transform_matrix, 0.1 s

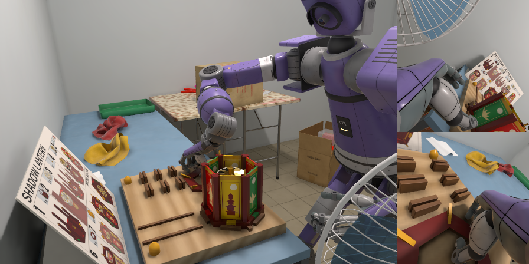R 484 -190 28, 0 -1 -100, 50 -87 1, 27, tips 16 18 107, 16 76 107, 6 44 74, -10 40 67. L 340 229 113, 57 -82 -7, -81 -57 11, 70, tips 15 -4 124, 21 -89 126, 4 -89 125, -12 -90 122. Base. Camera 777 644 486, -33 -89 -32, -93 37 -5
right matrix: 0.867 0.499 0.003 0.484 0.499 -0.866 -0.014 -0.190 -0.005 0.014 -1.000 0.028; gripper: 0.027; thumb: 0.016 0.018 0.107; index: 0.016 0.076 0.107; middle: 0.006 0.044 0.074; ring: -0.010 0.040 0.067
left matrix: 0.131 -0.815 0.565 0.340 0.001 -0.570 -0.822 0.229 0.991 0.108 -0.074 0.113; gripper: 0.070; thumb: 0.015 -0.004 0.124; index: 0.021 -0.089 0.126; middle: 0.004 -0.089 0.125; ring: -0.012 -0.090 0.122
base: 0.000 0.000 0.000

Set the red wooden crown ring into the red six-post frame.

right matrix: 0.867 0.499 0.004 0.484 0.499 -0.866 -0.014 -0.190 -0.004 0.014 -1.000 0.023; thumb: 0.016 0.018 0.106; index: 0.016 0.077 0.108
left thumb: 0.015 -0.005 0.124
